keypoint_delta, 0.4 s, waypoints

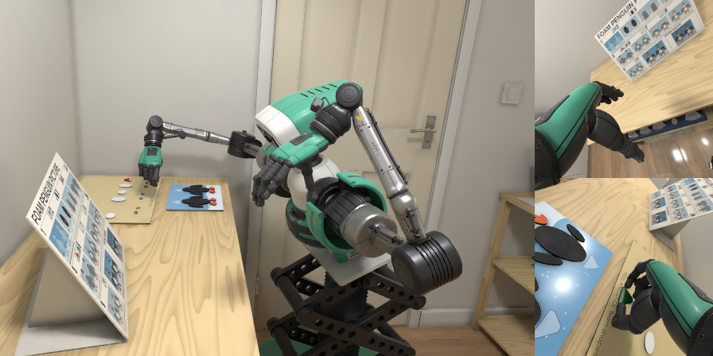R -360 511 1485, -1 100 0, 13 0 -99, 16, tips 17 25 106, 18 68 108, 7 44 66, -10 42 59, -21 41 53. L 56 289 826, -1 100 0, 95 1 31, 96, tips 15 12 123, 21 -106 124, 4 -106 125, -13 -107 122, -28 -104 102. Base. Camera 561, 2 29 96, 100 -7 0

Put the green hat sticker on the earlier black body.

R557509575504500484500500513t500503499i500498499m500500500r500500500l501499501 L500500500 B500500500
